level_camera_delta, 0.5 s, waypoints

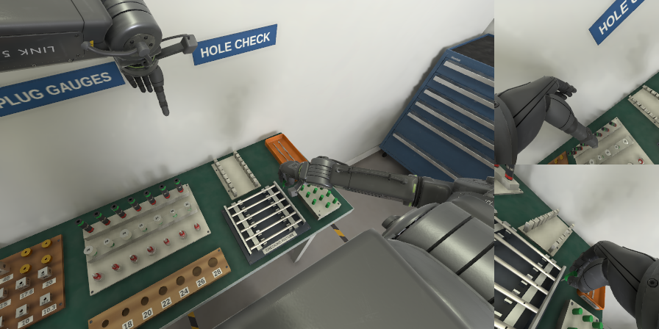R 129 627 418, -3 100 5, -49 -6 87, 6, tips 12 29 104, 18 48 105, 3 47 106, -8 34 55, -18 33 50. L -189 279 401, 0 100 0, 48 0 -88, 81, tips 13 10 103, 18 -89 104, 3 -90 105, -11 -90 102, -24 -88 86. Base. Head -29 52. Camera 1556, 0 79 62, 100 0 0

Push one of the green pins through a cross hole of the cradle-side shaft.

R457515521500499501494t501506498i500494498m500500500r500500500l500500500 L500500500500500500500 B500500500
